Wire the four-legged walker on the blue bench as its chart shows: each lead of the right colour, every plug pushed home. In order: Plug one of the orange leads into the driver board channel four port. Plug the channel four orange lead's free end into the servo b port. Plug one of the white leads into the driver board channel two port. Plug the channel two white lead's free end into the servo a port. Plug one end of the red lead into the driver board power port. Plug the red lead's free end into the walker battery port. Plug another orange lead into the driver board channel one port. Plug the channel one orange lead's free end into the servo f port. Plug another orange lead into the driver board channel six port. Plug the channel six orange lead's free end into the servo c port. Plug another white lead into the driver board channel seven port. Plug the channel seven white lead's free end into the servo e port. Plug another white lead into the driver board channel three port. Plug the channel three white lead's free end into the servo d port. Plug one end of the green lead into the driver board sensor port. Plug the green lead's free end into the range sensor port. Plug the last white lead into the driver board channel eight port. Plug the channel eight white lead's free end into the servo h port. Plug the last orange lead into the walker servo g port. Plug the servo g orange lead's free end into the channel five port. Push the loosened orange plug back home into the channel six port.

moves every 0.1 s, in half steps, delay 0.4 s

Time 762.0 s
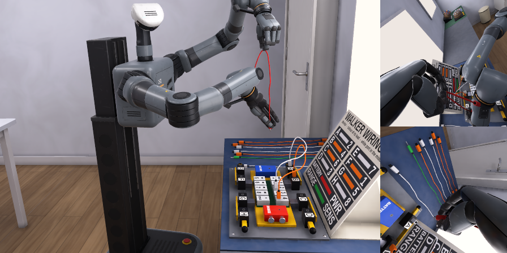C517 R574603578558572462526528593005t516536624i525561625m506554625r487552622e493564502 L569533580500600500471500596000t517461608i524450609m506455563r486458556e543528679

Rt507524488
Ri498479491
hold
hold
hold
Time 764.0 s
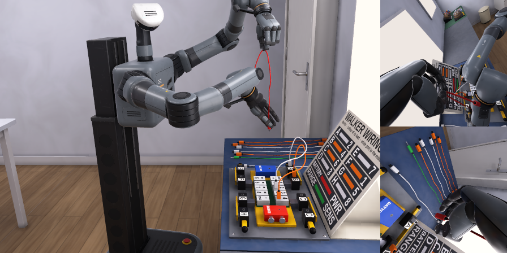C517 R574603578558572462526528593030t516525623i526573624m506569624r485570620e493564502 L569533580500600500471500596000t517461608i524450609m506455563r486458556e543528679

hold
hold
hold
hold
hold
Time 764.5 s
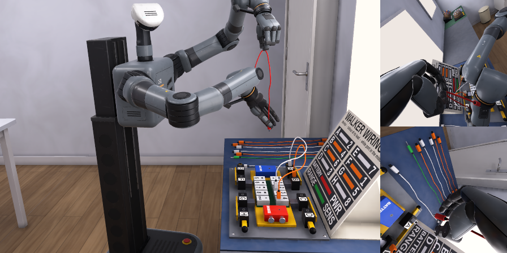C517 R574603578558572462526528593031t517523623i526570625m506570624r485571620e493564502 L569533580500600500471500596000t517461608i524450609m506455563r486458556e543528679

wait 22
R496500500502500506500
R492500500502500510500
hold
R498500502
hold
hold
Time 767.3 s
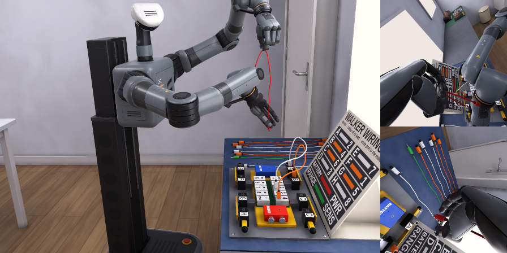C517 R573603578555574463525528593031t517523623i526570625m506570624r485571620e493564502 L569533580500600500471500596000t517461608i524450609m506455563r486458556e543528679

R496502498498500498500t500502500i500497500m500498500r500498500
R494502498498500496500t500504500i500495500m500496500r500496500
R496502498i500495500
R500500500500500498500t500503500i500495500m500496500r500496500
R500500500t500503500i500495500m500496500r500496500
